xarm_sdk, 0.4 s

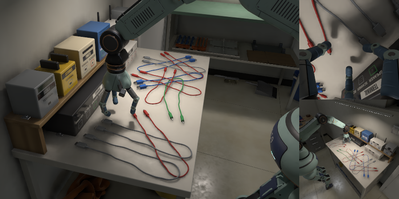R 611 -14 42, -1 0 -100, 100 3 -1, 76, tips 0 -53 147, 37 21 144, -37 21 144. Base. Camera 336 695 565, 19 -82 -54, -97 -25 4
arm.set_servo_cartesian([610.5, -14.2, 41.8, -179.5, 0.1, 91.5])
arm.set_gripper_position(453)
arm.move_thumb(0.0, -53.1, 146.7)
arm.move_index(36.6, 21.1, 144.0)
arm.move_middle(-36.6, 21.0, 144.0)
base.move(0.0, 0.0, 0.0)

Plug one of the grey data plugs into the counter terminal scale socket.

arm.set_servo_cartesian([610.6, -14.0, 37.6, -179.9, 0.1, 91.8])
arm.set_gripper_position(244)
arm.move_thumb(0.0, -35.0, 136.8)
arm.move_index(19.9, 11.3, 133.2)
arm.move_middle(-19.9, 11.8, 133.2)
base.move(0.0, -0.2, 0.0)
